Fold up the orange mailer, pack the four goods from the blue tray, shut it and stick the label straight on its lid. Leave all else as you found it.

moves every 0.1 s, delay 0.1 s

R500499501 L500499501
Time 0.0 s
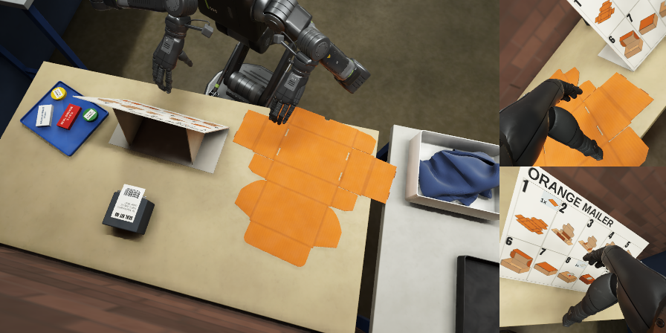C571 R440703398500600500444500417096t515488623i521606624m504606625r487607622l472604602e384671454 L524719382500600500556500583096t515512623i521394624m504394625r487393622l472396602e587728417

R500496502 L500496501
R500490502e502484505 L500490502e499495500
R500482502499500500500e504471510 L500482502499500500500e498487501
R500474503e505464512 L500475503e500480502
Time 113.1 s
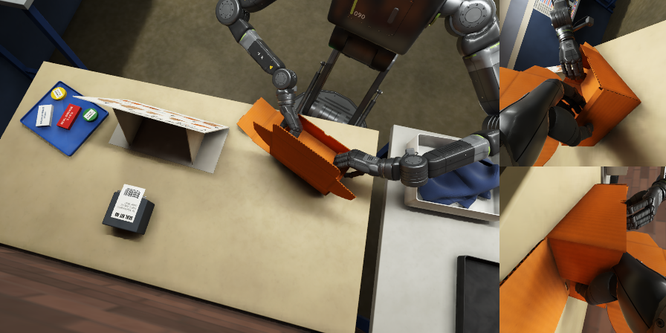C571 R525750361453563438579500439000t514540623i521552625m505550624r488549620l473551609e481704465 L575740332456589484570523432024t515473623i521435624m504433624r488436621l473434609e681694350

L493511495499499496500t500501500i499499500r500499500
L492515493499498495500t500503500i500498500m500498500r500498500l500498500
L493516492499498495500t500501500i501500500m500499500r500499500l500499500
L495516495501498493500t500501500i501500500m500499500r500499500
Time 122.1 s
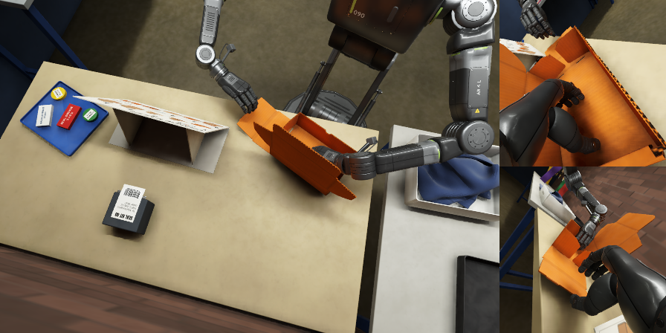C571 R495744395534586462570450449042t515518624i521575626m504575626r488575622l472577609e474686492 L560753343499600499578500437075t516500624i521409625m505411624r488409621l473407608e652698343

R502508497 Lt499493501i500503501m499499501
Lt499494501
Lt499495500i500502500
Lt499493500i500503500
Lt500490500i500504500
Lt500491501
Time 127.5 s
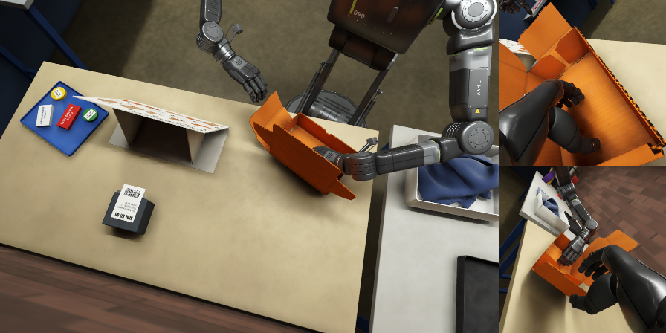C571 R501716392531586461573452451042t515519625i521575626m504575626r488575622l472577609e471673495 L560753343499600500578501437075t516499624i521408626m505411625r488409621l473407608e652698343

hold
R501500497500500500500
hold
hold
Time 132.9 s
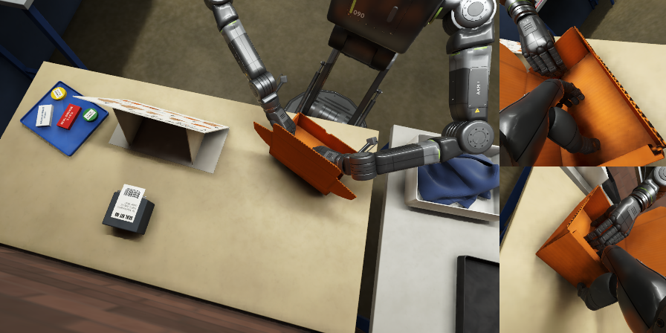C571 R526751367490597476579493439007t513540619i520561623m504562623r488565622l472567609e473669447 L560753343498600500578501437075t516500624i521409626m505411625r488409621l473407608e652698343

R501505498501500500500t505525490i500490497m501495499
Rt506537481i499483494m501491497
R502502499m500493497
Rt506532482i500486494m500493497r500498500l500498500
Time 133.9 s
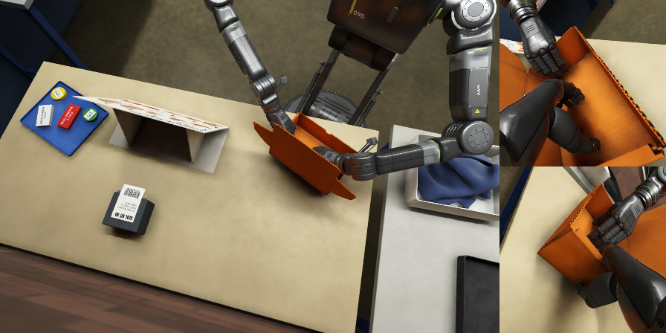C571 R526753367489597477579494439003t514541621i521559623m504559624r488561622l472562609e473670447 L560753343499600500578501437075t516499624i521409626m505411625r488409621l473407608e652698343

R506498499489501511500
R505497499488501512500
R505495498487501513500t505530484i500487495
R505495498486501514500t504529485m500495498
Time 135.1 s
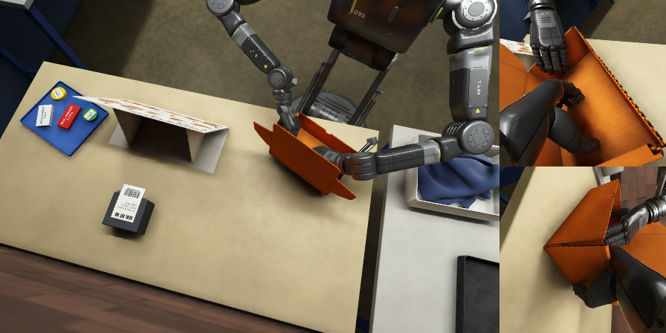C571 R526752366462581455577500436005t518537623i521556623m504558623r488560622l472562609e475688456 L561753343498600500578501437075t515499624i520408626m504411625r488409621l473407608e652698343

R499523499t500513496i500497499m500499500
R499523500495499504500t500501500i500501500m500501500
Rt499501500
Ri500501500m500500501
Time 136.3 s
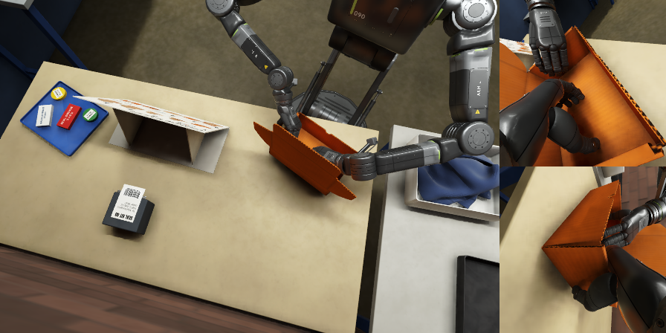C571 R526750365463581455578501437014t518532622i521560623m504563623r488567622l473568609e475687456 L560753343499600500578501437075t516499624i521408626m505410625r488409621l473407608e652698343

R501462501513500488500t498493502i500508502m500506502e492449489
R502458505515500487500t498492501i500508501m500507501r500505500l500506500e494443491
R504454512514500488500t499495501i500506500
R505452516512501489500t499495501i500505500m500505500r500504500l500504500
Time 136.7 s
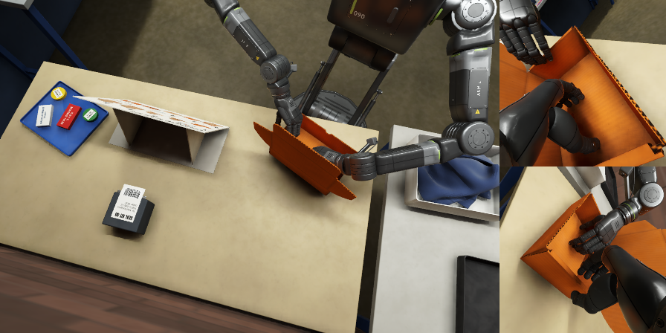C571 R527734368477593471578500438033t516523624i521570625m504571625r488572622l473574609e472668453 L560753343499600500578501437075t516499624i521408626m505410625r488409621l473407608e652698343

R504453516510503489500t499496500i500504500r500503500l500503500
R502455510507508487500m500503500r500503500l500503500
R500459504502515484500t500498500i500502500
R498463500499520483500e498491521
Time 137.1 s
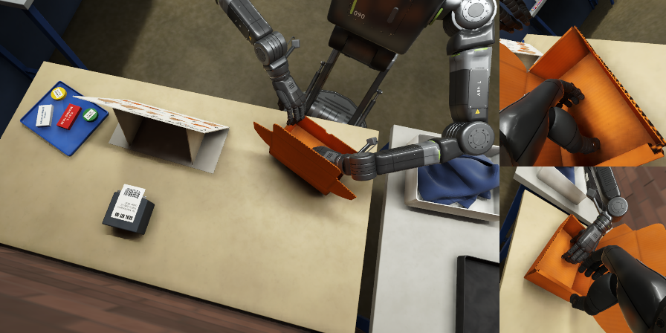C571 R529715374492598483572494431042t515519624i521575625m504575625r488576622l473578609e470656458 L560753343499600500578501437075t516499624i521408626m505410625r488409621l473407608e652698343

R497465497498521483500i500501500m500501500
R496464496497521484500t500499500i500501500m500501500r500501500l500501500
R496465496497521484500
R496465495497521484500t500499500i500501500m500501500r500501500l500501500
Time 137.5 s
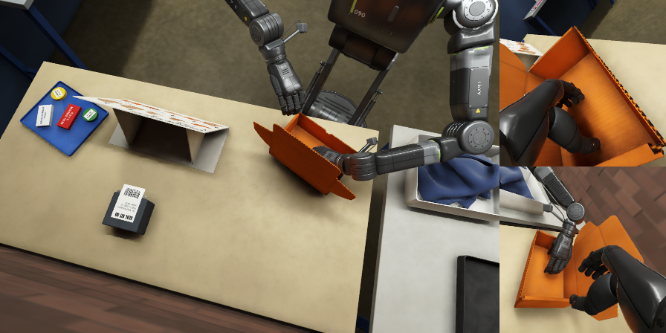C571 R528699373510597479544477413044t515517624i521576625m504576625r488577622l473579609e469653467 L560753343499600500578501437075t516499624i521408626m505410625r488409621l473407608e652697343

R497466494497521484500t500499500r500501500
R497469491497522485500t500499500i500501500m500501500l500501500
R497472486497523487500e500496497
R498477478496523491500e501495483
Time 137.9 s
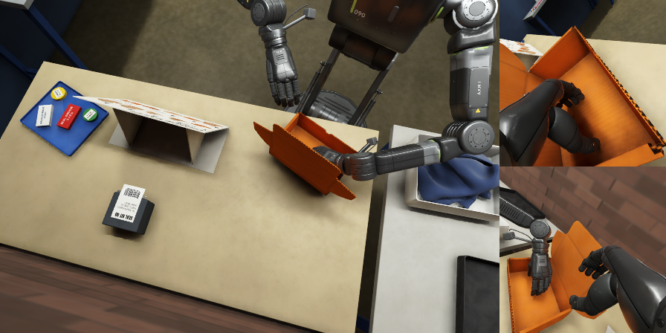C571 R528685371523592469508467406046t515516624i521577625m504577625r488578622l473580609e469652472 L560753343499600500578501437075t516499624i521408626m505410625r488409621l473407608e652697343

R500482470494525495500e503495468
R500485465493526498500
R500486462493527499500
R499487460494527499500
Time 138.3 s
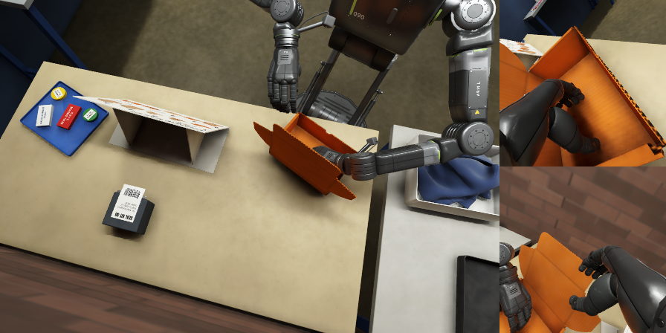C571 R527676356513587452468458415046t515516624i521577625m504578625r488578622l473580609e471650455 L560753343499600500578501437075t516499624i521408626m505411625r488409621l473407608e652698343

R500487460494526499500
R500491469495521499500
R500497484
hold
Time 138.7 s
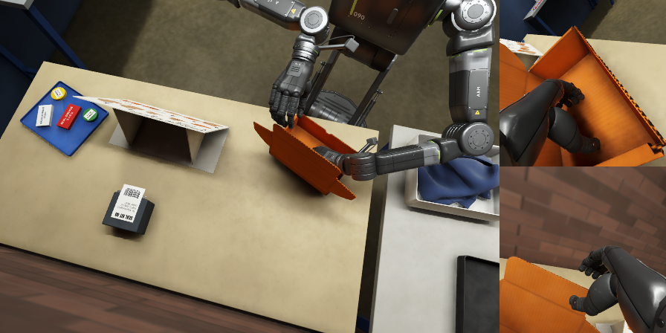C571 R527672344500583444445453430046t515516624i521577625m504578625r488578622l473580609e478648439 L561753343499600500578501437075t516499624i521408626m505410625r488409621l473407608e652698343

hold
hold
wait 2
R499501499
hold
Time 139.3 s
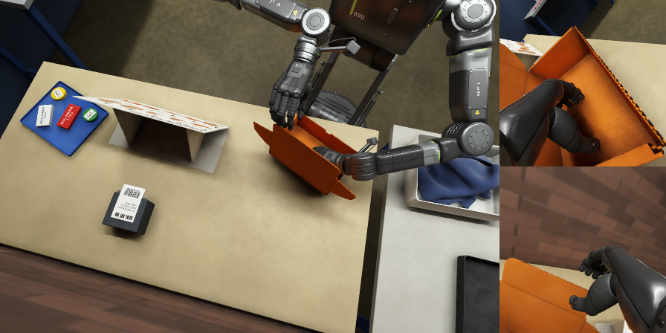C571 R527672344500583444445453430046t515516624i521577625m504578625r488578622l473580609e479648437 L560753343499600500578501437075t516499624i521408626m505410625r488409621l473407608e652698343

R498501499
hold
hold
R499511492500501500500t500501500i500498500m500498500r500499500l500499500
R499522485500502500500t500506500m500499500r500497500l500497500e504510489
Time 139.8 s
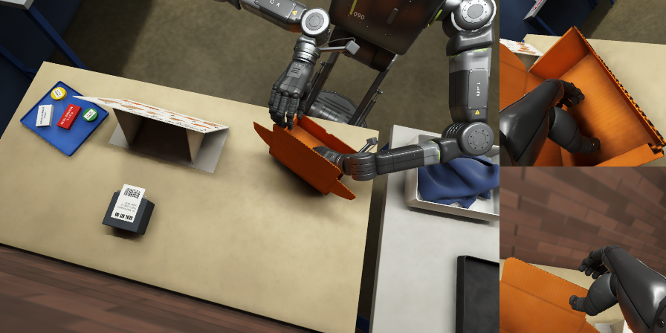C571 R527672344500583444445453431046t515516624i521577625m504578625r488578622l473580609e478648438 L560753343499600500578501437075t516499624i521408626m505410625r488409621l473407608e652698343

R498528481t500502500m500498500r500498500l500499500e506511487
R499525483499501500500t500507499i500497500m500498500r500498500l500498500
R499517490t501516497i500491499m500495499
R499506496t500502500i500499500m500499500
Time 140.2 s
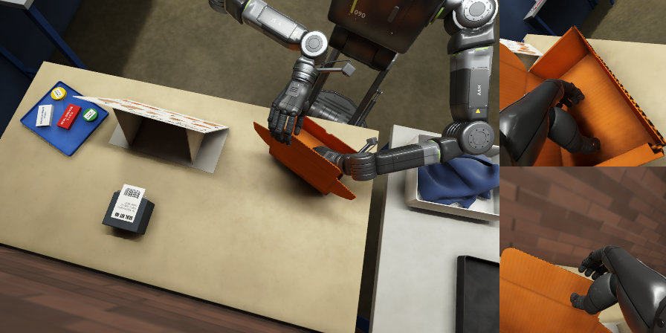C571 R527683337499583444444453432038t515522624i521574625m504575625r488575622l473578609e480653433 L560753343499600500578501437075t516499624i521408626m505410625r488409621l473407608e652697343

Rt500494501
Rt499496502i500499501m500498501r500497500l500498500
Rt500502500m500496500r500495500l500496500
Rt500505500i500495500m500495500r500495500
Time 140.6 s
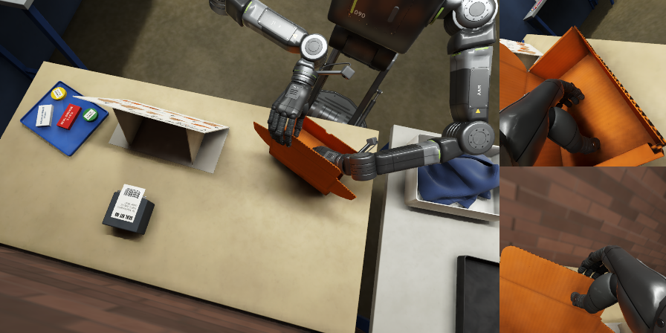C571 R526684337499583444444453432032t515524625i521570626m504572625r488572622l473575609e481654432 L560753343499600500578501437075t516499624i521408626m505410625r488409621l473407608e652697343

Rt500505500i500494500m500495500r500495500l500496500
Ri500494500m500495500r500495500l500496500
Rt500504500i500494500m500495500r500495500l500496500
Rt500504500i500494500m500495500r500495500l500495500
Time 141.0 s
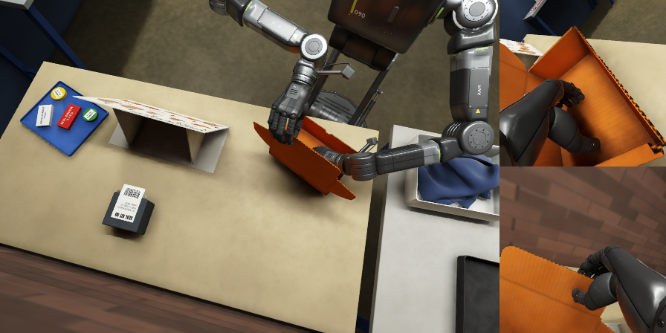C571 R526683337499583444444453432022t515529624i521564626m504566625r488567622l473571609e481654432 L560753343499600500578501437075t516499624i521408626m505410625r488409621l473407608e652697343

Rt500504500i500494500m500495500r500495500l500495500
Rt500504500i500494500m500495500r500495500l500495500
Rt500504500i500493500m500495500r500495500l500494500
Rt500505500i500493500m500495500r500495500l500494500
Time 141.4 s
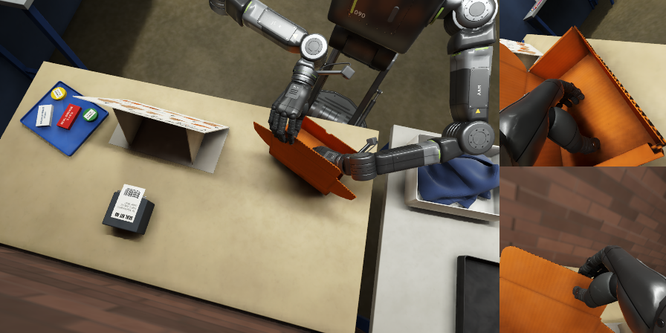C571 R526683337499583444444453432010t515533625i521557626m504560625r488561622l473565609e481654432 L560753343499600500578501437075t516499624i521408626m505410625r488409621l473407608e652697343

Rt500505500m500495500r500495500l500494500
Rt500500499i500498499m500495500r500495500l500494500
Rm500495500r500495500l500494500
R499501498t501512497i499490497m500498499r500492500l500491500
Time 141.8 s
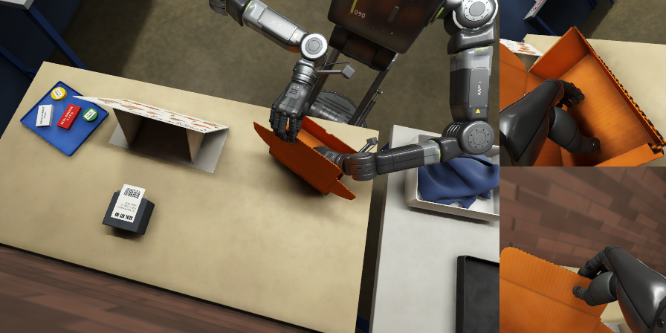C571 R526683337499583444444453432006t515533625i521555627m504554626r488554622l472557610e481654432 L560753343499600500578501437075t516499624i521408626m505410625r488409621l473407608e652697343

Rt502528490i498483494m500496497
Rt505541480i497475489m501493495
Rt506543475i498473486m501492495l501497499
Ri498475487r501493496l502497498
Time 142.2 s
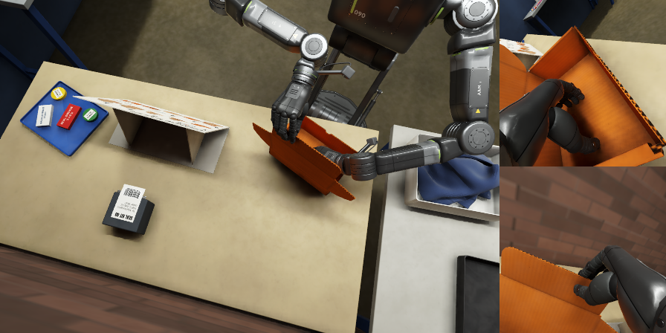C571 R527683337499583444444453432000t515537624i521551626m505550623r487548622l472550610e481654432 L560753343499600500578501437075t516499624i521408626m505410625r488409621l473407608e652697343

Rt506542476i497477488
R502500503499501501500l502497499
R509502510498501502500i497477489l501498499
R514503516497500503500
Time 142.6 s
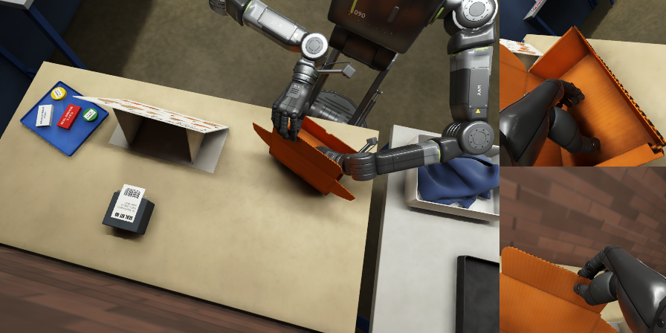C571 R528683338499583444444453432000t516537624i522550625m505550623r487547622l472550609e481654432 L560753343499600500578501437075t516499624i521408626m505410625r488409621l473407608e652697343

R515505518496500503500e502502497
R514510517494501506500
R512517514490501510500
R510523512487501512500
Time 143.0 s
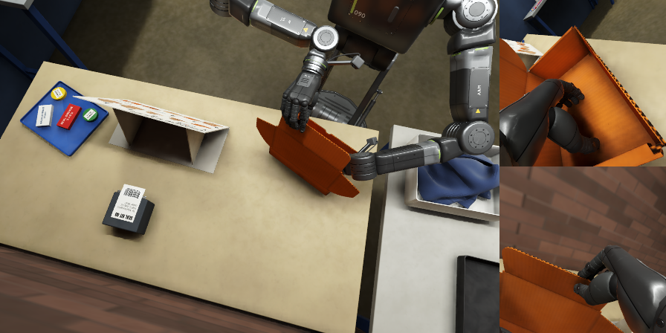C571 R534684346493577437448443436000t515537624i521550626m505550623r487548622l472550609e481655431 L561753343499600500578501437075t515499624i521408626m504410625r488409621l473407608e652698343

R507530509486501512500i497476487r502494497
R505535506487501511500t502522491i498487495m500496498r501496498l500499500e509526487
R503535504489501509500t500499500i500501500m500499500r500498499l499500500e511525487
R505531507492501507500t501499500i501502501m500501500r500498499l500501500e508524490
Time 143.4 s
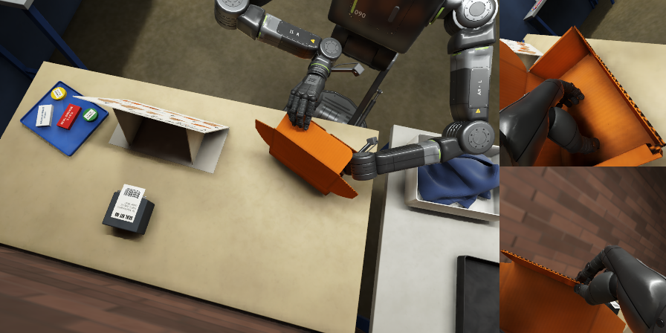C571 R537691349480559422460422451000t514537624i520549625m505551623r486552623l472550609e484664427 L561753343498600500578501437075t515499624i520408626m504410625r488409621l473407608e652698343

R508527511496500503500t501500500i501503501m500501500r501498499l499502500e508521492
R506523509t502504499m500499499r502495498l500501500
R500524503i500503500m500498498r502493497l500502500
R497523498t502501498i500511499m500504498r501499497l500507500
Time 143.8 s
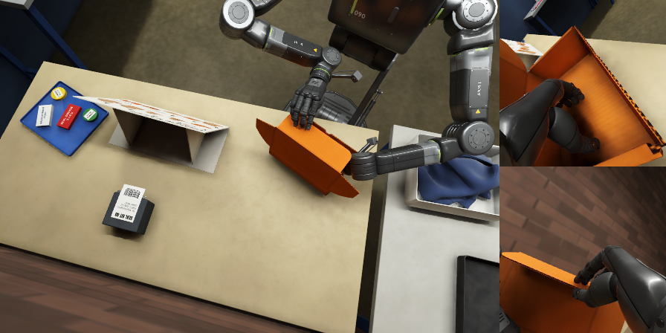C571 R540698353477551418465416458010t514529626i521551626m505557625r485561625l471552609e487671424 L561753343499600500578501437075t515499624i520408626m504410625r488409621l473407608e652698343

Rt502497498i500517500m499511499r501505495l500515500
R497510498t502497498i500515500m499514500r502501495l500513500
Rt501496498i500509500m498514501r502501495l501510500
Rt500499500m499503501r503499497l501506500
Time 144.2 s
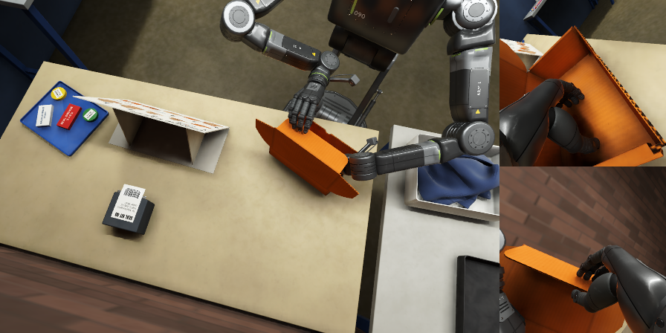C571 R539703353477553418465417457027t516525624i521567626m505569624r486571622l472566609e487674424 L561753343499600500578501437075t516499624i521408626m505410625r488409621l473407608e652698343

R489499506505500495500t499496501i500505499m500502501r502502498l500508500e491492511
R472490518512500490500t499494501i500508500m500503501r502505499l500509500e473478535
R458487529518500486500i500507500m500503500r501505499l500507500e462469559
R456491535521499486500t500494500i500507500m500505500r499506501l500507500e463466572
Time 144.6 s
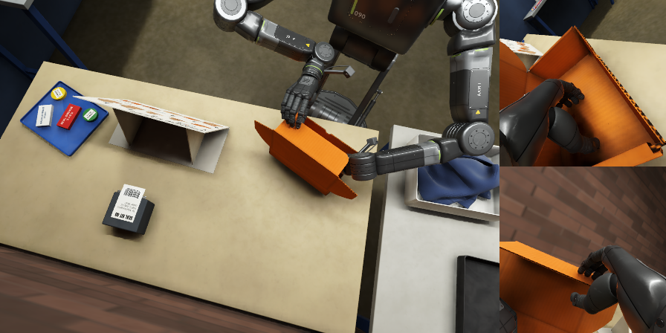C571 R532700358482563424458426448040t515520624i521573626m504576626r489575619l472576609e482669430 L561753343499600500578501437075t516498624i521408626m505410625r488409621l473407608e652698343

R457497538523498487500i500504500m500502500r498502502l500504500e471468580 L501510503501500500500
R460503538523498488500t500496500i500503500m500503500r498503502l500504500e481473581 L500501508502501501500
R461505539521499489500t500496500i500503500r499502501l500503500 L495495516503501503500t500497501
R463506540517500492500r500502501 L488490522504500504500
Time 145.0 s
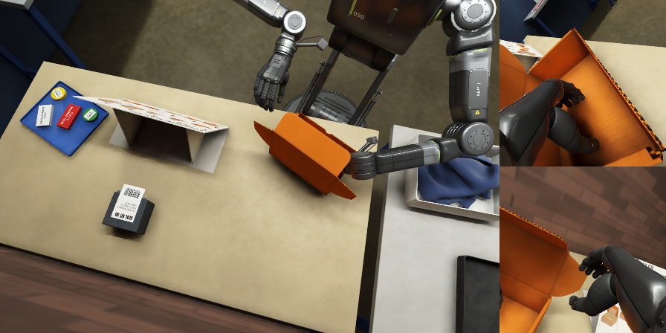C571 R513701377499588452447459426051t515514624i521580626m504580626r487580621l472582609e468655471 L559753346497600502577503437073t514497624i521409626m504409625r488409621l473407608e653699343

R465508543514501495500i500502500m500501500r500502501l500502500 L483490528504500505500t501500500l500501501
R466510544511503498500t500499500r500501500 L479494533504500505500
R467512544510504500500t500498500i500501500m500502500r500501500l500501500 L477497533503500504500l499500500e486506504
R467512543509504500500i500501500m500501500 L479498529503500503500e485504503
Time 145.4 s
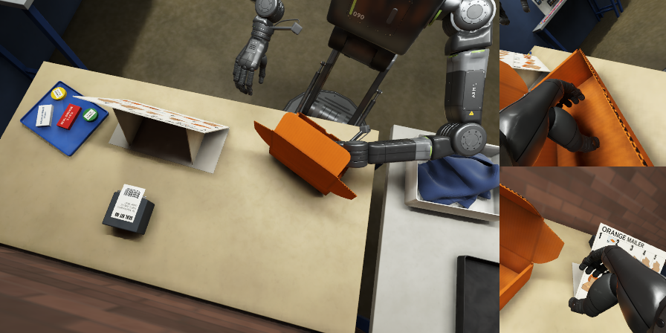C571 R499705393502594466444473422054t515513624i521581626m504581626r487582622l472584609e470656493 L552750357491599507577511437073t515497624i521410626m504409625r488409621l473408608e650701344

R467512542509504500500t500498500i500502500m500502500r500502500l500501500 L482499522502499502500l500499500
R467512541509504500500 L485500515501498501500
R467512542509503500500t500499500r500502500l500502500 L485499510500496501500
R467512542509503500500t500499500i500501500m500501500e528515539 L483499508500493501500
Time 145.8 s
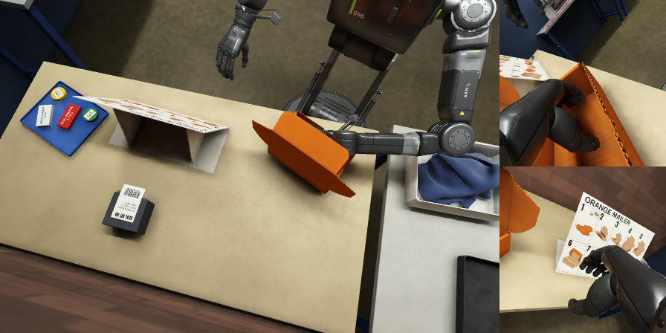C571 R485711412500598478439483422058t515511624i521583626m504583626r487584622l472585609e479662516 L543750366489599509578514439073t515497624i521410626m504409625r488409621l473407608e644702345

R467512542509504500500t500498500i500502500m500501500r500501500e526513531 L481500508500490501500
R467512542509504500500m500501500r500501500e525511527 L480500506500489500500
R467512542510504500500t500498500m500502500r500502500l500501500e522509522 L480499505500489500500
R466512542510504500500 L479499504500489500500m499500500
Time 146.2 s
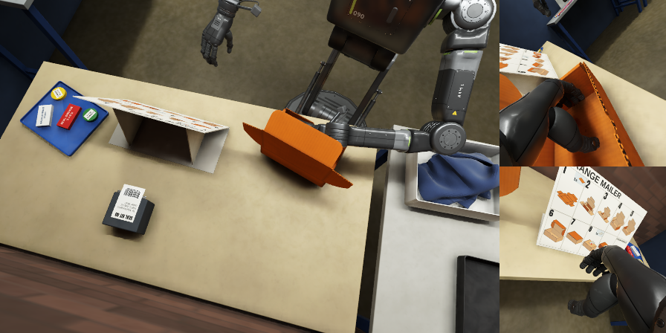C571 R470716431500600491435493424061t515509624i521585626m504584626r487585622l472587609e490668531 L535750369488599507586514451073t515497624i521410626m504409625r488409621l473407608e638704346

R474509532507502500500r500501500 L479500504500489501500
R488504516504501500500 L479500502500489501500
L479500502500489500500
L479499501500489500500
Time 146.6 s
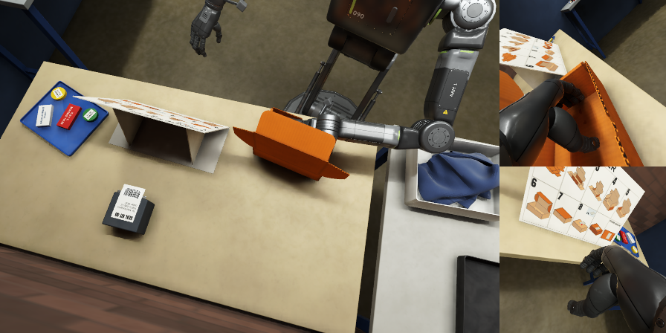C571 R461719442500600500433500426062t515508624i521585626m504586625r487586622l472588609e496669537 L526750370486599505593515466073t515497624i521410626m503409625r488409621l473407608e632705348

L479500500500489500500m501500500
L479500499500489500500
L484499499499492500500
L493499499499496501500
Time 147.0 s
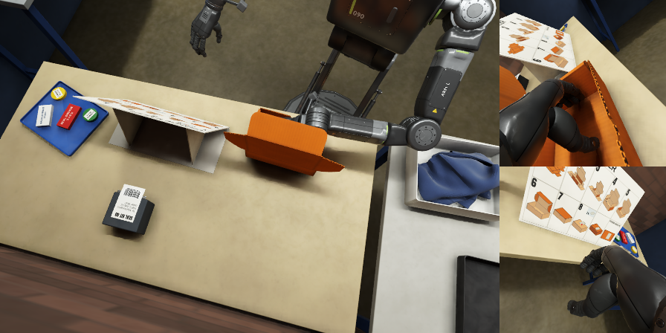C571 R461719442500600500433500426062t515508624i521585626m504586625r487586622l472588609e496669536 L516750371486599503597514481073t515497624i521410626m504410625r488409621l473407608e624707351

hold
hold
L501500500500500500500
hold
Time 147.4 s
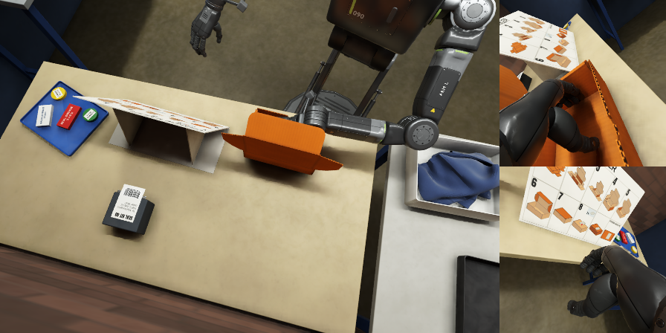C571 R461719442500600500433500426062t515508624i521585626m504586625r487586622l472588609e496669536 L515750370485599502597515483073t515497624i521410626m504409625r488409621l473407608e623707352

hold
R501498500
hold
hold
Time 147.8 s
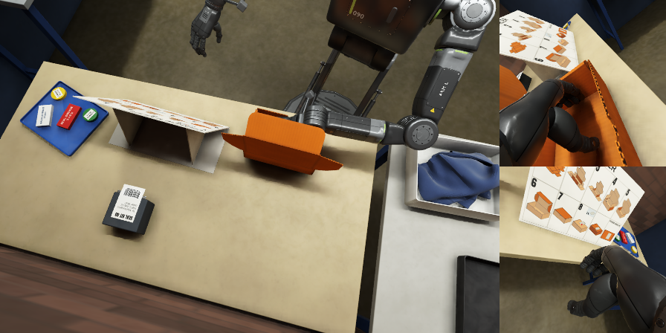C571 R461719442500600500433500426062t515508624i521585626m504586625r487586622l472588609e496669536 L515750370486599502597514483073t515497624i521410626m504409625r488409621l473407608e623707352

hold
L509486500492505499500t500494500i500503499m500505500r500505500l500503501
L518471501485509499500i500505499l500506501
L520458502486507500500t500494500m500505500r500506500l500507501
L519454502492503501500t500494500i500506500m500505500r500505500l500506500e508477484
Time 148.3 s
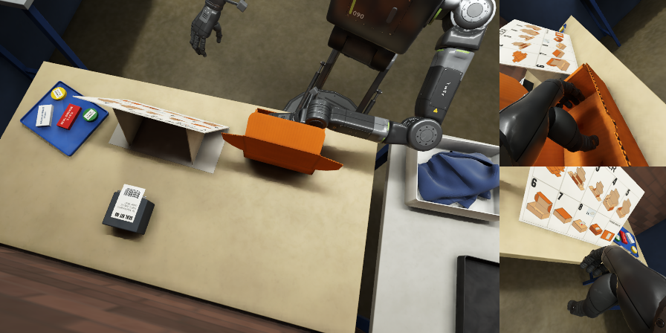C571 R461719442500600500433500426062t515508624i521585626m504586625r487586622l472588609e496669537 L519744370486599492596511475065t515493624i521413625m504413625r488413621l473411609e624704349

L524453500495501501500i500506500m500505500r500505500
L533460497497500500500t500495500i500504500m500501500
L544468494499500498500t500484498i500509499m500504499
L552476493500500497500t500497500i500502500m500501500
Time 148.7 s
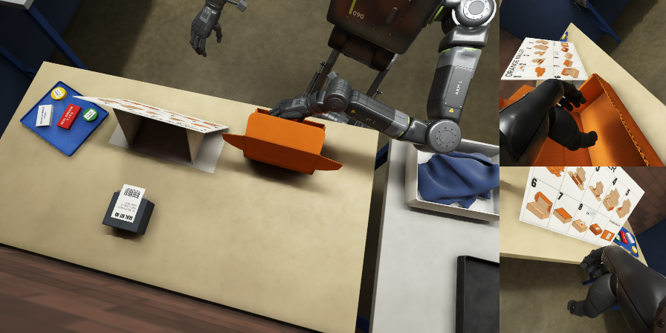C571 R461719442500600500433500426062t515508624i521585626m504586625r487586622l472588609e496669537 L529726370485597483595510471054t515487624i520419625m504418625r488419621l473417609e631695342

L557479492500499498500t500503500i501499500
L558481491500499498500i501496501
L558484488500500497500
L557486486500500497500
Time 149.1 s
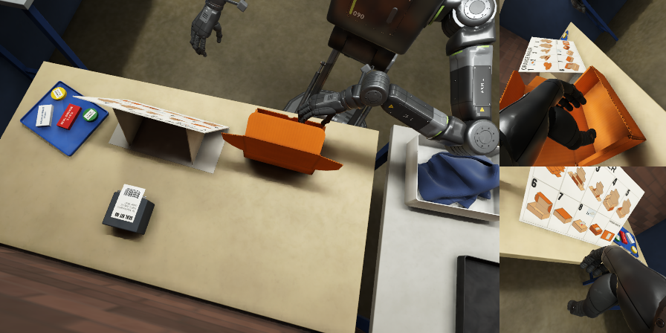C571 R461719442500600500433500426062t515508624i521585626m504586625r487586622l472588609e496669537 L553716368487597482596507472050t515485624i521420625m504419625r488419621l473417609e652689339

L558489483
L558492480
L558493478
L557494478
